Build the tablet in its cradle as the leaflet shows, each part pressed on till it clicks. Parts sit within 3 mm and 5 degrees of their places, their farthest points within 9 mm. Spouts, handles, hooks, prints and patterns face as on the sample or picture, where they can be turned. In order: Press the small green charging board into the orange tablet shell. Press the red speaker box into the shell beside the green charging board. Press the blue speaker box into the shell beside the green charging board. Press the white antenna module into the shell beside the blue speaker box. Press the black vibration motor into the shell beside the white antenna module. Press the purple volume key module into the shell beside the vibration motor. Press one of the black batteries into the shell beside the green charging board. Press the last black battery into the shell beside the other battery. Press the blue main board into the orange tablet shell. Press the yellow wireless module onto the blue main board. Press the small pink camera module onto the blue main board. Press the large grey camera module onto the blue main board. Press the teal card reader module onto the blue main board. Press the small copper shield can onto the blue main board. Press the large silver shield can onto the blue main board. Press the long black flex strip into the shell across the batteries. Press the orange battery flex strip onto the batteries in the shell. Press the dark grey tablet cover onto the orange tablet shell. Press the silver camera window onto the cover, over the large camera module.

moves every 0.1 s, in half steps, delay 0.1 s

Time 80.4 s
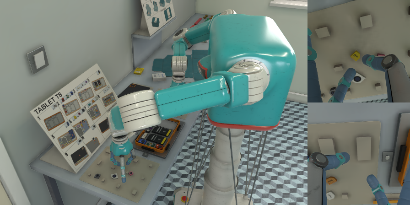C535 R531694532500600499404500473041t500473623i596500609m500527623r404500609e543640603 L468700433500600500599500513018t500516623i590500614m500484623r404500609e492600383

R547498595500552500500e614468574
R535500568500538500500e624520537
R523504543500524500500e623564500
R518508534501518498500e607562486
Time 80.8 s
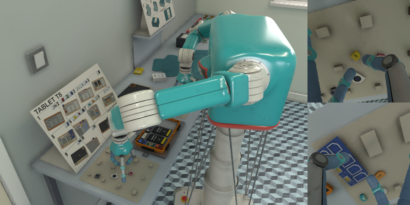C535 R540695551500600499400500510041t500473623i596500609m500527623r404500608e568637618 L468700433500600500599500513018t500516623i590500614m500484623r404500609e492600383

R518508534503518499500e584536489
R518508530502516501500e563516495
R513510521500512500500e541502501
R507512514500508500500
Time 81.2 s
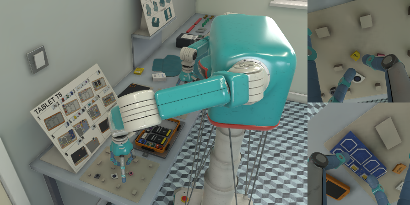C535 R544697558500600500403500523041t500473623i596500609m500527623r404500608e587646616 L468700433500600500599500513018t500516623i590500614m500484623r404500609e492600383

R503506508
hold
hold
R501498498
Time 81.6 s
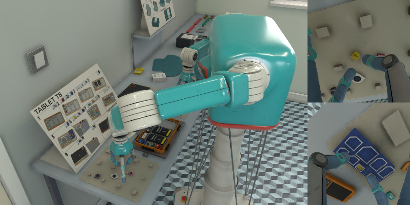C535 R545698560500600500404500526041t500473623i596500609m500527623r404500608e590645616 L468700433500600500599500513018t500516623i590500614m500484623r404500609e492600383

hold
hold
R501498498
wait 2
R501500498m500498500
R499500497t500509501m500495500
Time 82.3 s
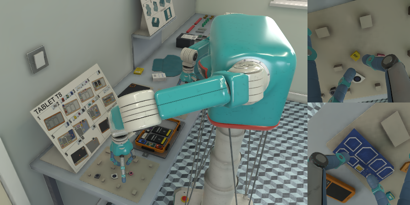C535 R545698560500600500404500526041t500473623i596500609m500527623r404500608e590645616 L468700433500600500599500513018t500516623i590500614m500484623r404500609e492600383

R497502497t500510501m500495500
R497504497t500505500m500495500
R497506497500498500500t500503500m500495500
R498504495m500495500
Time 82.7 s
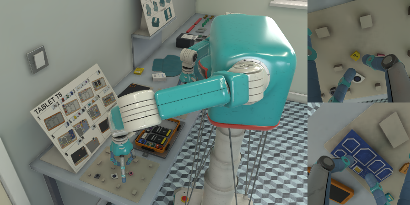C535 R544699559500600500404500526028t500481624i596500609m500523623r404500608e589646616 L468700433500600500599500513018t500516623i590500614m500484623r404500609e492600383

R498504495t500505498i499500501m500495498r501500501
R497506497t500501500i500500499m500497500r500500501
R499508497i500500499
R501510498i501500499
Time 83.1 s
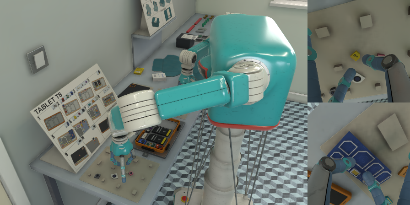C535 R543701558500600500403500525020t500484623i595500609m500517622r404500608e588648615 L468700433500600500599500513018t500516623i590500614m500484623r404500609e492600383

R501512498i501500500
R501508498r499500499
R502504501r498500498
R502500501
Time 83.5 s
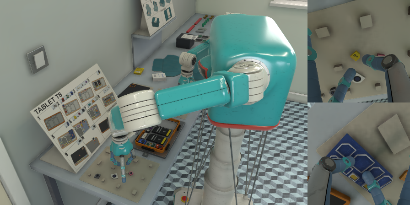C535 R543704558500600499403500525021t500483624i597500608m500517623r405500610e589649614 L468700433500600500599500513018t500516623i590500614m500484623r404500609e492600383

hold
hold
hold
hold
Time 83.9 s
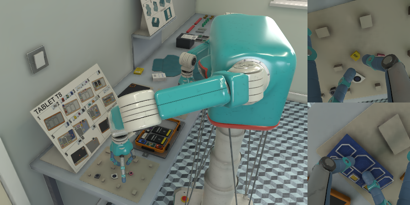C535 R543704558500600499403500525020t500483624i596500609m500517623r405500610e589649614 L468700433500600500599500513018t500516623i590500614m500484623r404500609e492600383

hold
R502496501
hold
R502498501
hold
Rt500505500m500495500
R500500500t500504498m500495498r499500499
Rt500507497i498500502m500490496r501500500
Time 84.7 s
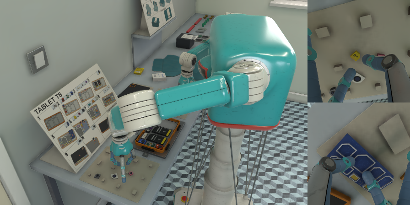C535 R543704558500600499403500525019t500484624i596500609m500516623r405500610e589649614 L468700433500600500599500513018t500516623i590500614m500484623r404500609e492600383

Rt500510495i495500504m500486493r503500503
Ri494500505m500486493r505500504
Ri495500504r505500504
Ri495500504r505500503
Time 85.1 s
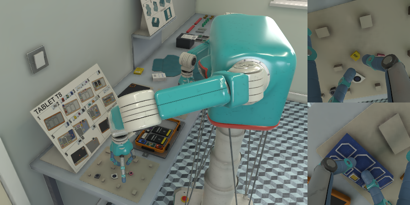C535 R543704558500600499403500525016t500485623i592500612m500515623r409500613e589649614 L468700433500600500599500513018t500516623i590500614m500484623r404500609e492600383

R502494501i495500504r504500503
R501486498500496500500i494500504r503500502
R496468489500484500500i497500502r504500503
R488452477499468502500r502500501
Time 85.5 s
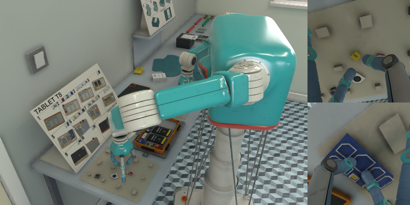C535 R543703558500600499403500524016t500486623i586500617m500515623r414500617e589648614 L468700433500600500599500513018t500516623i590500614m500484623r404500609e492600383

R478458462499442502500i498500501
R469472447500420500500
R465486441500408500500
R466494439499404502500i497500502r496500497
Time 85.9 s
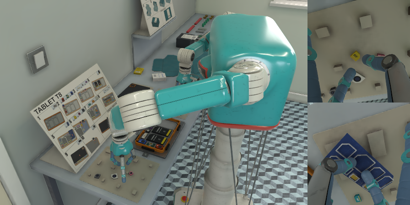C535 R538695550500600499401500483016t500486623i583500618m500515623r419500620e575648613 L468700433500600500599500513018t500516623i590500614m500484623r404500609e492600383

R465496436499402502500
R465496436499404502500
R465498436499404502500i499500500
R466498439499404502500i501500499
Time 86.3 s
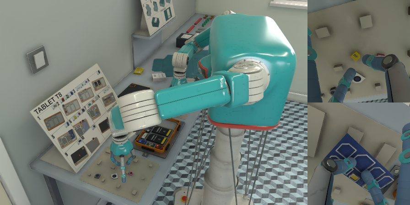C535 R531695537499600499438499422016t500486623i581500620m500515623r420500621e555649605 L468700433500600500599500513018t500516623i590500614m500484623r404500609e492600383

R466496439499402502500i500500499
R465496436499402502500i498500501
R465498436501404503500
R465498436498404504500i496500502
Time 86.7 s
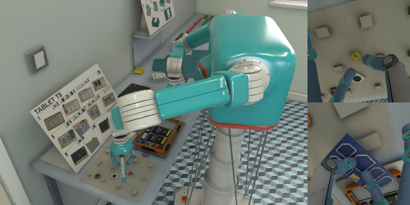C535 R523695523499600498506498400016t500486623i580500620m500515623r420500621e538645595 L468700433500600500599500513018t500516623i590500614m500484623r404500609e492600383

R466496439498404504500
R467498442501406503500
R471506448501416503500
R476516456499430502500
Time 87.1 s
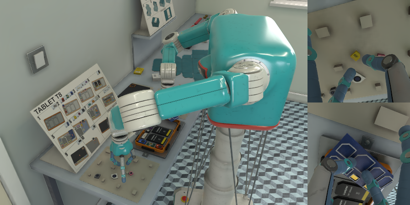C535 R515695510499600498570499429016t500486623i576500622m500515623r420500620e525638583 L468700433500600500599500513018t500516623i590500614m500484623r404500609e492600383

R486520472499456502500
R495518487499478502500
R500510496499490502500
hold
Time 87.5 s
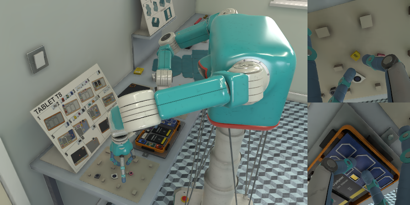C535 R511700503499600497591500458016t500486623i576500622m500515623r420500620e521637576 L468700433500600500599500513018t500516623i590500614m500484623r404500609e492600383

hold
hold
R503502499500502500500 L499504502
R503508497 L498510504
R503512497500502500500 L500518504
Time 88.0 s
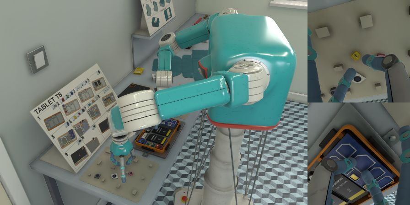C535 R511700503498600497591500459016t500486623i576500622m500515623r420500620e521637576 L468701433500600500599500514018t500516623i590500614m500484623r404500609e492600383

R501512498 L500520504
R501508498 L501516503
R503506499 L502508501
R503512499
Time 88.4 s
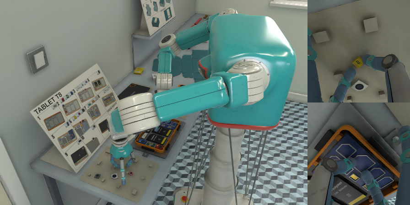C535 R511703503498600497591500458016t500486623i576500622m500515623r420500620e521638575 L467705434500600500599500513018t500516623i590500614m500484623r404500609e492603385

R503518499
R502524501
R502528501
R503530499 L498500499
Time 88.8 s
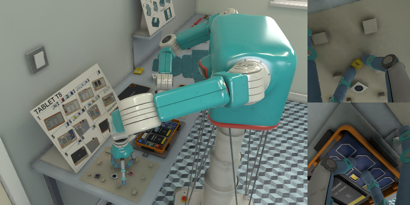C535 R511704503498600497591501459016t500486623i576500622m500515623r420500620e522639575 L468706434500600500599500513018t500516623i590500614m500484623r404500609e492604385

R503526499501502498500
R503512499
R503498497
R503494497
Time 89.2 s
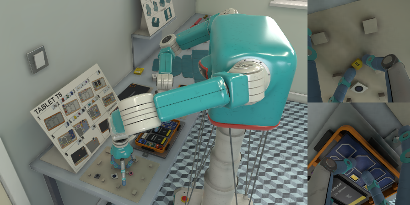C535 R511704503497600497591501458016t500486623i576500622m500515622r420500620e521639575 L468706434500600500599500513018t500516623i590500614m500484623r404500609e492604385

hold
hold
hold
R501496498r496500498 Lt500496500i507500494m500505500
R500496500t500507496i505500498m500490495r494500496 Lt500495500
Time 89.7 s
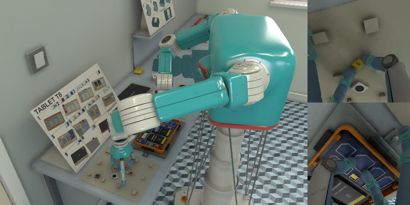C535 R511703503498600498591500458016t500485623i576500622m500515623r420500620e521639575 L467706434500600500599500513018t500516623i590500614m500484623r404500609e492604385

Rt500502498i512500493m500497498r490500493 L503500499t500495500i506500495m500506500
Rt500498500i516500490m500502500r487500490 Lt500495500m500506499
R501486503t500497500m500503500r490500492 Lt500497500
R503472508i509500493m500503500 Lt500497498i500500499m500506497r501500501
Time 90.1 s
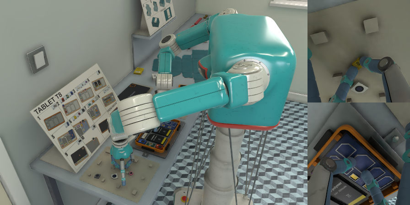C535 R511703503498600497591500458017t500485623i586500616m500515623r410500614e521639575 L467706434500600500599500513008t500511623i595500609m500489624r404500609e492604385

R503462528i505500495r497500497 Lt500495496i498500502m500509494r503500503
R501458551 L500498500i496500503r505500504
R503468578i503500497 L500492500t500495498i495500504m500508496r505500504
R504484596i502500498 L502482501t500493497i495500504m500509495r505500504
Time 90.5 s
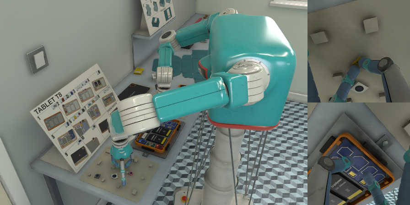C535 R511696509498600497591500458022t500482623i593500611m500517623r404500609e522634581 L467706434500600500599500513003t500509622i594500610m500493622r406500611e492604385

R504494605503500499500i502500498 L507460510500492500500i495500504m500510495r505500504
R505498607 L513442521500478500500t500492496i494500504m500512494r506500504
R503498606i502500498 L526448544500450500500
R504500605501500498500i504500496 L539466565498424499500i494500504r506500504
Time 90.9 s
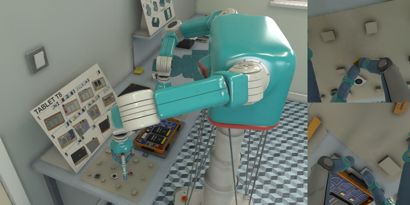C535 R512694531499600498591500458022t500482623i592500612m500518623r404500608e531627600 L469699436500600500598500521002t500509623i588500615m500493622r413500616e492599385

R503500606 L548482580498410499500i494500503r506500503
R505500607 L548492585500404500500i494500503r506500503
R504498605502502501500 L550496585500402500500i495500503
R505502598 L550498584500402500500i495500502m500511493r504500502e488518567
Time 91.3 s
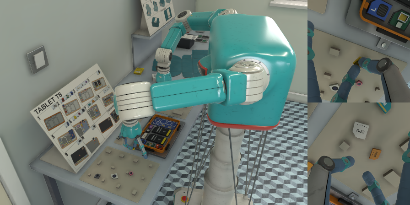C535 R513695554500600498591500458022t500482623i592500612m500518623r404500608e545618615 L478694452500600500567500575002t500509623i580500619m500494622r420500620e489599394

R502510584503500499500 L550498584500402500500e491518570
R503518563 L550498585500402500500e494522572
R502520536 L548498585498402499500
R502516514 L548496585498402499500
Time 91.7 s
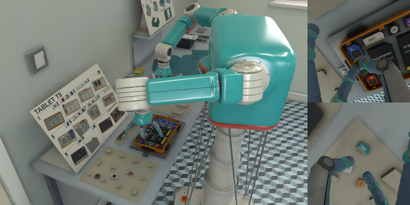C535 R513698572500600500590500457022t500482623i592500612m500518623r404500608e556613622 L488694471500600500500500600002t500509623i575500621m500494622r423500621e487603409

R502508505 L550496584500402500500
L549498583500402500500
L543504576500410500500
L539512565499424502500
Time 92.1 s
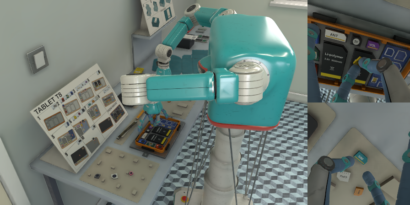C535 R513700574500600500590500457022t500482623i592500612m500518623r404500608e556614622 L499694490500600500433500575002t500509623i575500621m500494622r424500622e488609425

L526516544499450502500
L514516522500472500500
L504510506
hold
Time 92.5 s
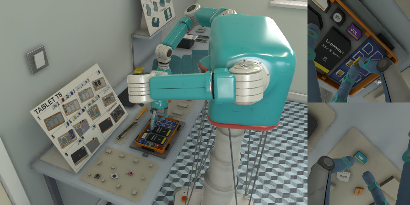C535 R513700574500600500590500457022t500482623i592500612m500518623r404500608e556614622 L505698500500600499409500542002t500509623i575500621m500494622r424500622e492615435

hold
hold
L503504499
L503510497
L505514498
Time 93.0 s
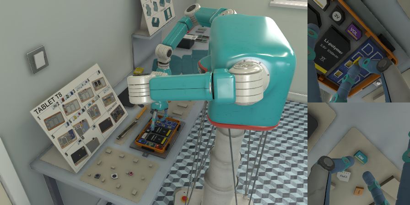C535 R513700574500600500590500457022t500482623i592500612m500518623r404500608e556614622 L505699500500600500409500541002t500509623i575500621m500494622r424500622e492616435

L503514499
L503512499
L503508499
L503510499
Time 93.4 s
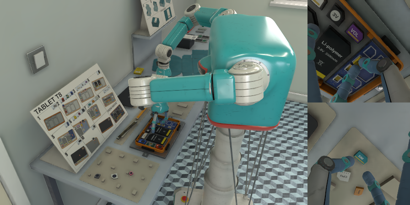C535 R513700574500600500590500457022t500482623i592500612m500518623r404500608e556614622 L505702500500600500409500541002t500509623i575500621m500494622r424500622e492618435

L503518499
L503524499
L503528499
hold
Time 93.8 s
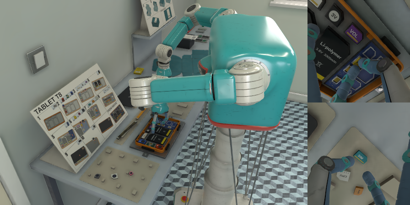C535 R514700574500600500590500457022t500482623i592500612m500518623r404500608e556614622 L505703500499600500409499541002t500508622i575500621m500493622r424500622e493618435

L503526497
L505512498
L505496498
L505494498
